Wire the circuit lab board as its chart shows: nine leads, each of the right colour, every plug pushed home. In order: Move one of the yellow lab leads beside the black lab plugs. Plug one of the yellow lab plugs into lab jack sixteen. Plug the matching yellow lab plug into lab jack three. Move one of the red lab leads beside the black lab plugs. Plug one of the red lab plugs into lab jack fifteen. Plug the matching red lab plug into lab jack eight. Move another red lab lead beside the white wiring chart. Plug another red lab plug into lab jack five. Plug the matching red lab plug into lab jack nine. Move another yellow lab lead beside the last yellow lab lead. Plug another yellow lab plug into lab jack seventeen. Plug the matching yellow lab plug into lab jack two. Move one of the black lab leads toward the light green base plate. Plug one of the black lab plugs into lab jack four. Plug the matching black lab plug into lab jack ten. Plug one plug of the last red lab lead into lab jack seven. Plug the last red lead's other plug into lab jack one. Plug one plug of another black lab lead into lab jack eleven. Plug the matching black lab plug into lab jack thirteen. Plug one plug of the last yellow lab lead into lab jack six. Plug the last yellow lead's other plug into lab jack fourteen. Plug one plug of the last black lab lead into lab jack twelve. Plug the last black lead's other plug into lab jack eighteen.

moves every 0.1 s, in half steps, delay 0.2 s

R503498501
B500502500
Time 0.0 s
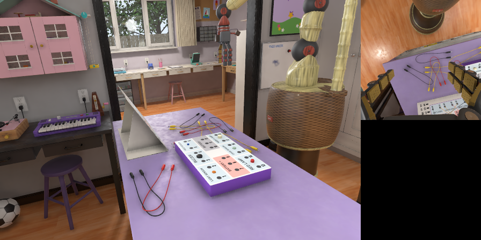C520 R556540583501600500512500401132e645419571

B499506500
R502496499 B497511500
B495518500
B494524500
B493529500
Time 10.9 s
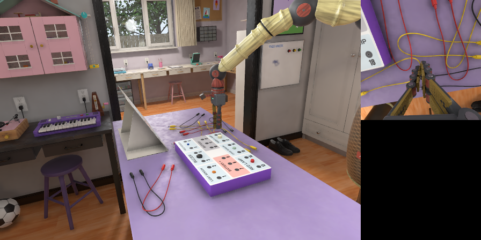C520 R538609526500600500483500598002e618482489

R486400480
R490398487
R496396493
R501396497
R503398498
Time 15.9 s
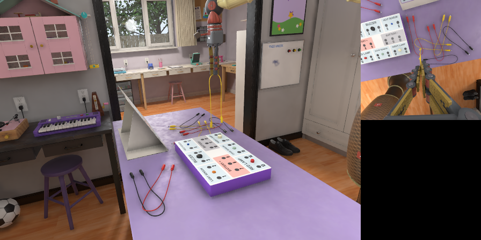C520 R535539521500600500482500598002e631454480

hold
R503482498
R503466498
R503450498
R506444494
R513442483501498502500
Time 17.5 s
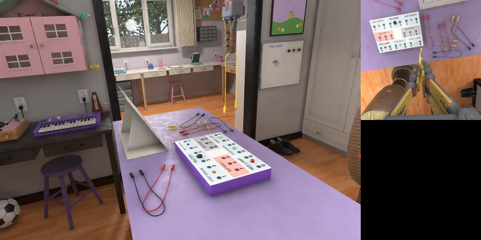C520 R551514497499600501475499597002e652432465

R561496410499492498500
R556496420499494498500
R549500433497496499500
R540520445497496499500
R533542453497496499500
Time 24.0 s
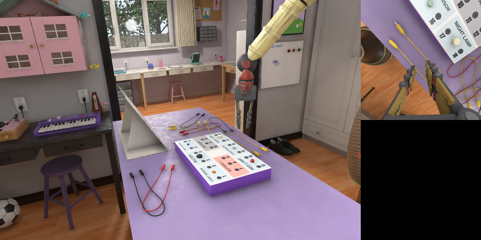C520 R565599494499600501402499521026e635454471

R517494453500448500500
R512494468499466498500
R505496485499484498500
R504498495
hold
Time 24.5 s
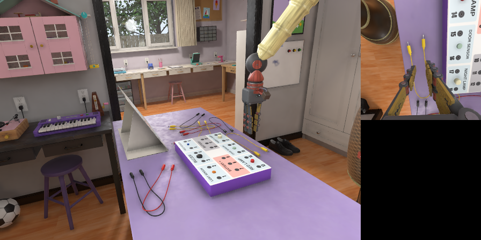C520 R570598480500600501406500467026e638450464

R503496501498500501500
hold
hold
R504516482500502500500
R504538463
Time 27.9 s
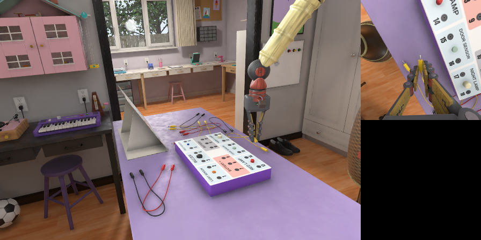C520 R569604470500600500401500511011e634453460

R493492520503578498500
R495492519511574491500
R494494517516566484500
R495496515519554473500
R496496514520544466500
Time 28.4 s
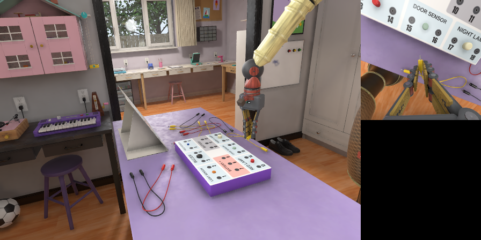C520 R567603476504600503432501574011e632455461

R496496514521530460500
R496498514520518459500
R487508510517508458500
R476520502516502463500
R471530493509500476500
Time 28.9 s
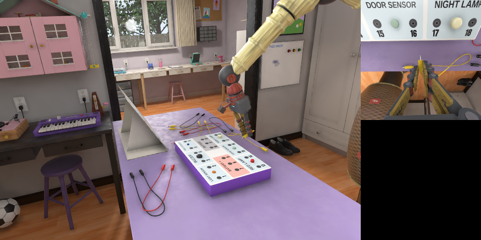C520 R565602480537592514463500593011e618470460

R473528490504498491500
R487516494501498497500
hold
hold
hold
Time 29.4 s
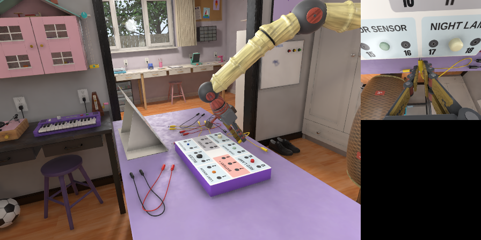C520 R558609479554582520465500594011e606490457

R494498497
R487496494501500502500
R487486494499500505500
R488476495498500508500
R491470496497500511500
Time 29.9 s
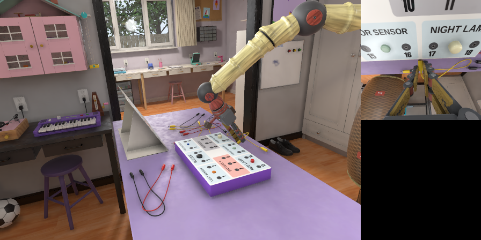C520 R556609479554582520465500594011e605491457

R490474494495500512500
R487476494493500516500
R484480493494500517500
R484484493496502516500
R486488492495502515488
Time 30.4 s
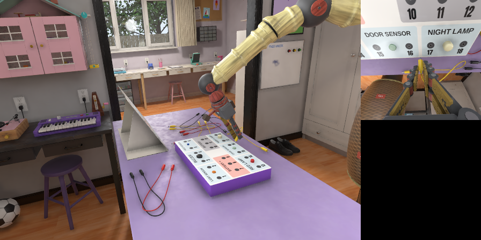C520 R553604478546587518464500593012e609483457

R495490496
R504488500
R504468500500498500500
R499448494500492500500
R476452465500472500500
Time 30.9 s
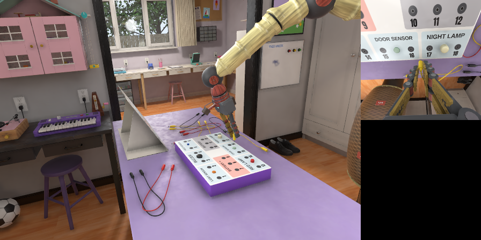C520 R550601476537592514465500594011e612478458

R458474443500454500500
R463506452502464499500
R483528478500484500500
R501524497
R505504504
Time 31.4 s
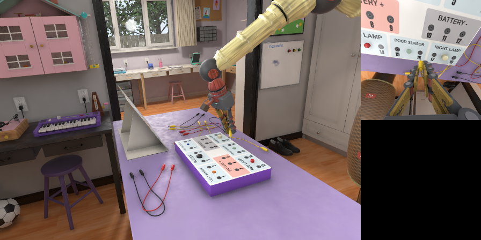C520 R543594468532592522444500583011e612476450

hold
hold
R503502501497500506500
R504504502493500511500
R505502504
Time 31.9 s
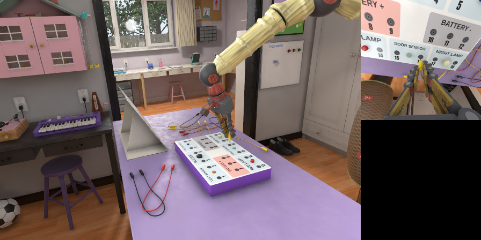C520 R543597468532592522442500582011e611477450

R504500502
R503504501
R502506499
R504506500
R504504500
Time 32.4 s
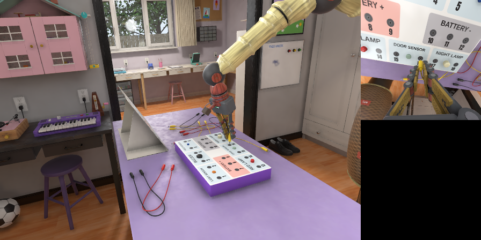C520 R543599468527594519442500582011e613475451

R504502500
Re487506498
hold
hold
R503506501
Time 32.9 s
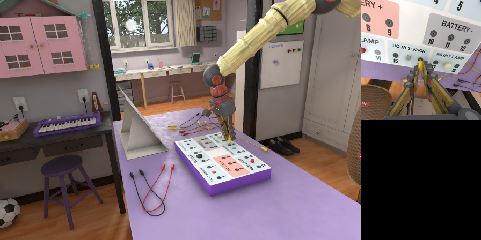C520 R544600468527594519442500582011e612475451

R502514499
R503518498
R504518500
R504520500499498503500
R505520501498498504500
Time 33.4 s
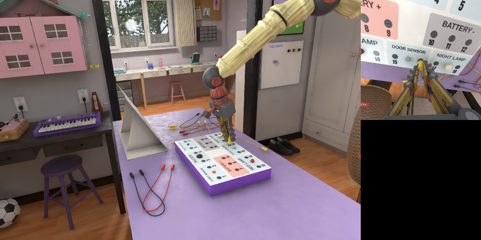C520 R543602468527594519442500582011e611477451

R508512502496500505500
R508512502496500505500
R505506501499500498500
R502500499503500494500
R502498499503500494500
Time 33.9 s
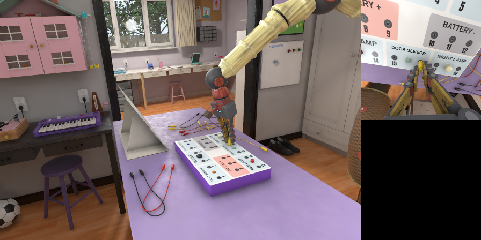C520 R544603468523596518442499581010e612475452

hold
hold
R504500500500500500510
hold
hold
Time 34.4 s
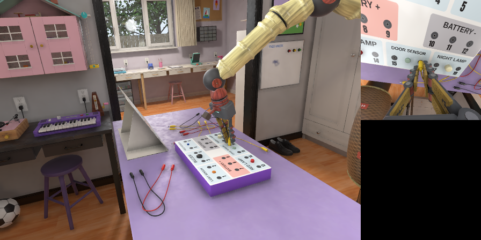C520 R543603468527594519442500581010e611477451

hold
hold
hold
hold
R503494501
R502492499
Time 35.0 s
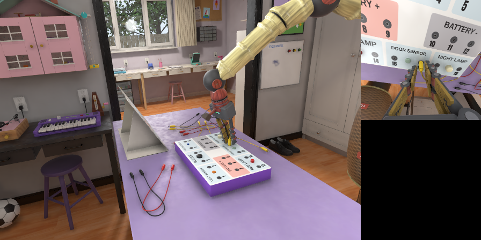C520 R544604468527594519442500581021e611477451

R495472496
R489448493499500503505
R488426491493500508500
R492416491489500513500
R495422496489500518500
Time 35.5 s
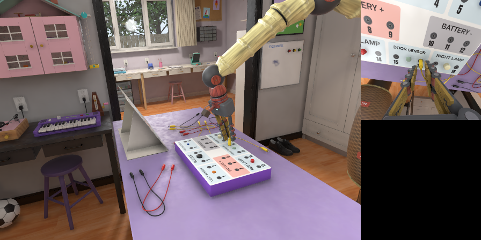C520 R542598467526595519442500581021e612475451

R500440500488500516500
R501470502492500509500
R498488501
hold
hold
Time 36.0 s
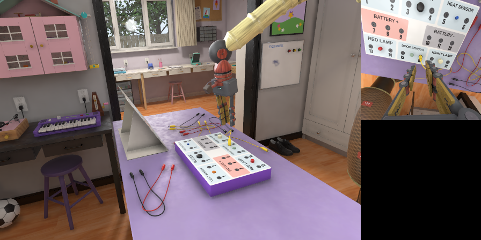C520 R541582466514599510442500581026e622460453

hold
hold
R504496500
hold
hold
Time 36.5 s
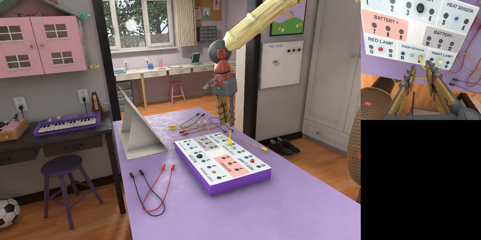C520 R540582466514598510442500581026e622460453

R519500505499482503500
R537500513498464504500
R559500522496446505500
R570500527494432506500
R573504527493426504500
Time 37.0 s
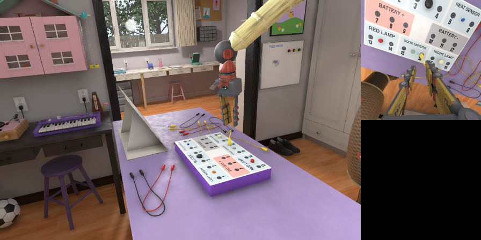C520 R545583468510599511428500570026e625457453

R571504528492426502500
R571506528492426502500
R573504527491426500500
R575506526492428498500
R571514524492430498500
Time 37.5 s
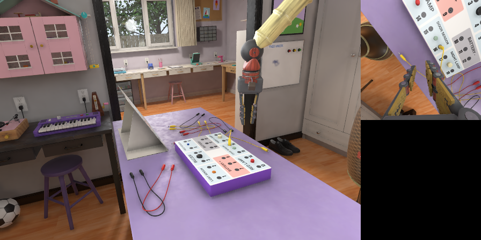C520 R565585475500600507400499508026e639445458

R558540520494442497500
R541562516496458498500
R525564507498476497500
R508544502
R503522498
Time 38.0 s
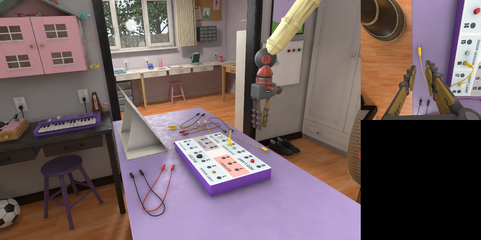C520 R579594481500600500408500460026e644444464

hold
hold
hold
R506526487
R510554478
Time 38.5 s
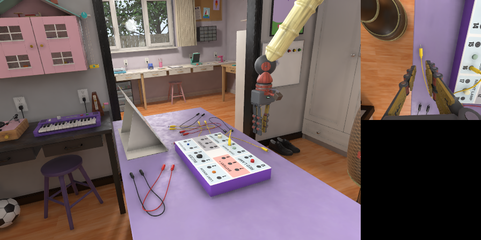C520 R580600481500600500410500456026e641448465

R514570476
R508564482
R507554489
R504538495499498503485
R503518498
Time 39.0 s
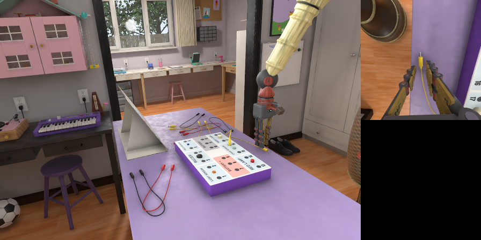C520 R581616477501600500410501456026e634455465

R503504501
Re482508501
R500506500
hold
hold
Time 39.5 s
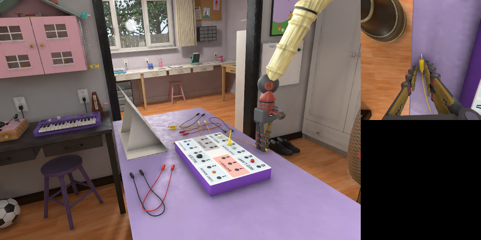C520 R582619477501600500410500456015e632458465

R499474498501500502497
R497442502
R483422523501502502500
R468426548500504500500
R446452575
